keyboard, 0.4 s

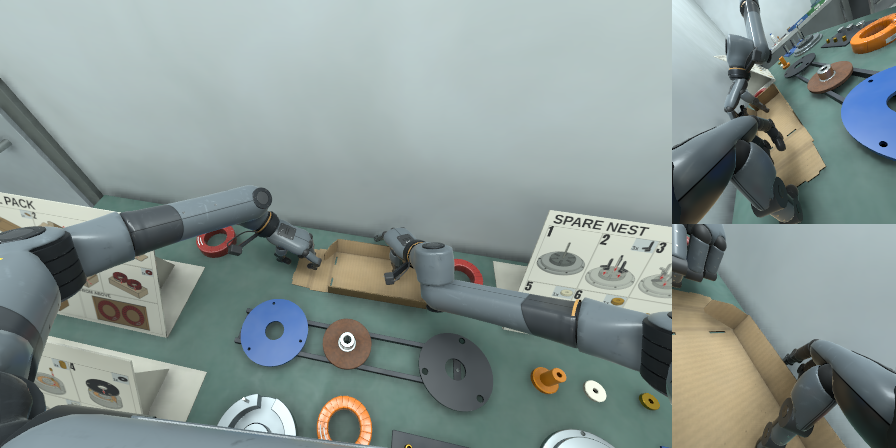R 142 694 436, -4 99 17, -29 -17 94, 71, tips 17 -14 122, 29 104 124, 6 44 75, -13 40 67. L -91 686 406, 10 99 -1, -98 10 17, 30, tips 17 -13 113, 27 -75 109, 6 -44 75, -13 -40 67. Base. Head 6 52. Camera 718, 0 79 62, 100 0 0

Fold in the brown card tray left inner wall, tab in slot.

R> x15 L> a1 f9 l1 x4 thumb 0 -1 0 index 0 1 0 middle 0 -1 0 ring 0 -1 0
